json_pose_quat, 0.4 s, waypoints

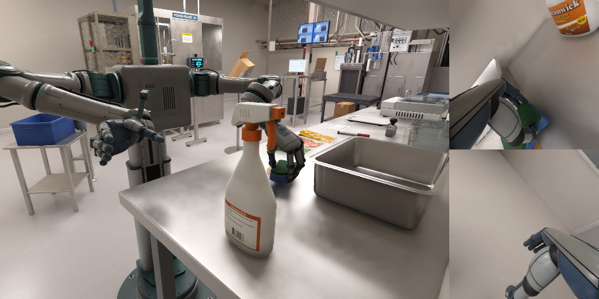R 586 -228 191, 98 18 -6, 19 -97 16, 84, tips 15 -2 122, 21 96 121, 4 97 123, -12 98 119, -28 97 101. L 619 155 40, 0 13 -99, -100 -6 0, 42, tips 16 -14 123, 21 -72 124, 3 -71 123, -13 -65 120, -27 -64 107. Camera 1050 -343 329, -78 54 -33, 57 82 0
{"right": {"position": [0.586, -0.228, 0.191], "rotation": [0.009, -0.717, -0.125, -0.686], "gripper": 0.084, "thumb": [0.015, -0.002, 0.122], "index": [0.021, 0.096, 0.121], "middle": [0.004, 0.097, 0.123], "ring": [-0.012, 0.098, 0.119], "little": [-0.028, 0.097, 0.101]}, "left": {"position": [0.619, 0.155, 0.040], "rotation": [0.047, -0.727, 0.683, 0.046], "gripper": 0.042, "thumb": [0.016, -0.014, 0.123], "index": [0.021, -0.072, 0.124], "middle": [0.003, -0.071, 0.123], "ring": [-0.013, -0.065, 0.120], "little": [-0.027, -0.064, 0.107]}}

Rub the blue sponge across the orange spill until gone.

{"right": {"thumb": [0.015, -0.003, 0.122], "middle": [0.004, 0.098, 0.123]}, "left": {"position": [0.613, 0.162, 0.021], "gripper": 0.027, "thumb": [0.015, -0.020, 0.122], "index": [0.021, -0.067, 0.123], "middle": [0.004, -0.068, 0.122], "ring": [-0.013, -0.063, 0.120]}}
